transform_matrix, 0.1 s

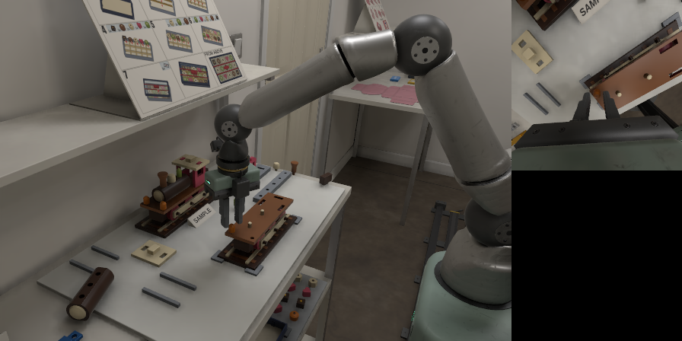R 547 169 107, 0 0 -100, -50 -87 0, 24. Base. Camera 165 837 591, 40 -81 -43, -89 -46 4
matrix: 0.868 -0.497 0.000 0.547 -0.497 -0.868 0.000 0.169 0.000 0.000 -1.000 0.107; gripper: 0.024
base: 0.000 0.000 0.000

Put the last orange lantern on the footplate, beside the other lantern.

matrix: 0.890 -0.455 0.024 0.554 -0.455 -0.890 -0.019 0.153 0.030 0.007 -1.000 0.138
